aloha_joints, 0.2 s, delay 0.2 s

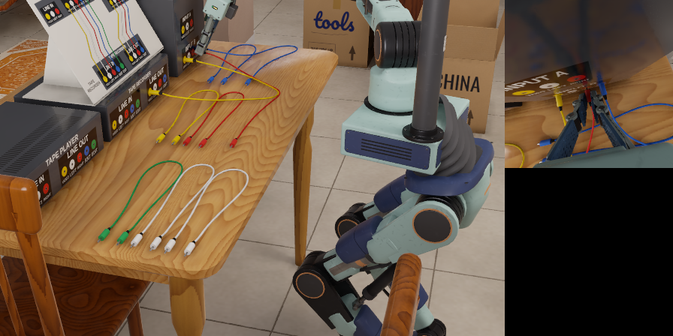R joints 58 81 90 72 -82 68 2, 705 -207 812, 40 8 -91, 21 -98 0, 11. Torso joints 213. Base. Camera -494 1634 1571, 43 -77 -47, -88 -48 -1
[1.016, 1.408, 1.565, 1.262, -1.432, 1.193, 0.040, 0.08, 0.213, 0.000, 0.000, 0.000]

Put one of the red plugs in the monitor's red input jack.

[0.971, 1.414, 1.557, 1.197, -1.427, 1.187, 0.015, 0.04, 0.213, 0.000, 0.000, 0.000]
